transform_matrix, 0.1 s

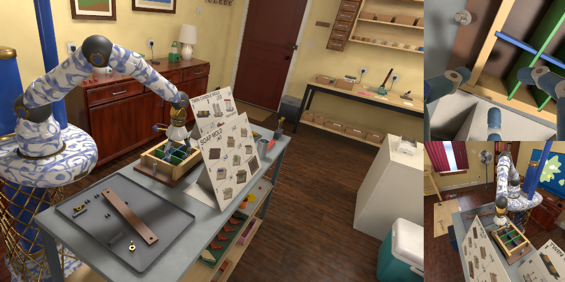R 434 345 951, -1 1 -100, 2 100 1, 61, tips 0 -39 147, 33 19 146, -33 19 147. Base. Camera 998 -430 1549, -40 79 -47, 85 51 13
matrix: -1.000 0.024 -0.011 0.434 0.024 1.000 0.006 0.345 0.011 0.006 -1.000 0.951; gripper: 0.061; thumb: 0.000 -0.039 0.147; index: 0.033 0.019 0.146; middle: -0.033 0.019 0.147
base: 0.000 0.000 0.000

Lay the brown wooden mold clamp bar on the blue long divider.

matrix: -0.998 0.060 -0.027 0.446 0.060 0.998 -0.004 0.283 0.026 -0.006 -1.000 0.953; gripper: 0.066; thumb: 0.000 -0.040 0.147; index: 0.035 0.020 0.146; middle: -0.035 0.020 0.147
